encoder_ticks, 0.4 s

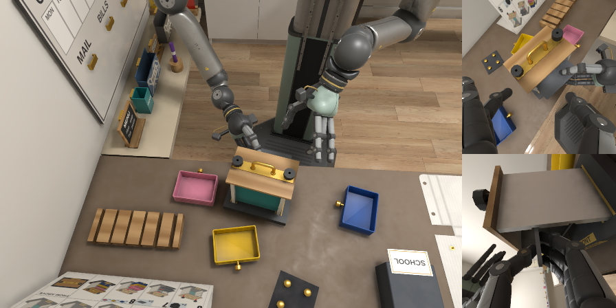R joints 29 37 -109 74 56 15 -121, 471 -80 901, 69 72 -8, -7 -5 -100, 0, tips 0 -10 144, 23 6 146, 0 7 147, -23 7 146. L joints -10 3 -33 124 23 -77 50, 458 18 1021, 51 -28 -81, -69 -70 -19, 89, tips 0 54 145, 23 -102 130, 0 -53 147, -23 -102 129. Torso joints 931. Base. Camera 911 9 1661, -47 -19 -86, -32 95 -3
2381,2469,803,2894,2688,2219,666,0,0,-10,144,23,6,146,0,7,147,-23,7,146,1936,2081,1672,3456,2308,1168,2616,89,0,54,145,23,-102,130,0,-53,147,-23,-102,129,931,0,0,2048

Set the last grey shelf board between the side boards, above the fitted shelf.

2387,2464,810,2882,2678,2220,675,0,0,10,133,23,-3,141,0,-6,141,-23,-5,140,1936,2082,1671,3457,2309,1168,2616,90,0,55,145,23,-103,128,0,-53,147,-23,-103,129,931,0,0,2048
